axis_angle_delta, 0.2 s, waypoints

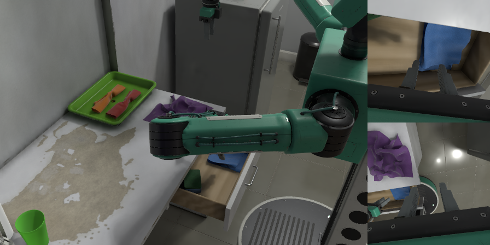R 586 -270 1041, -1 0 -100, -1 -100 0, 40. L 390 42 723, -10 -33 -94, -1 -94 34, 35. Base. Camera 123 1059 1692, 31 -72 -62, -92 -40 1

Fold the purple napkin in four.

right position: 0.0 0.0 0.0
left position: -0.1 -0.5 3.2; rotation: 0.97 -0.24 0.08 6.2; gripper: 3.7
base: 0.0 0.0 0.0
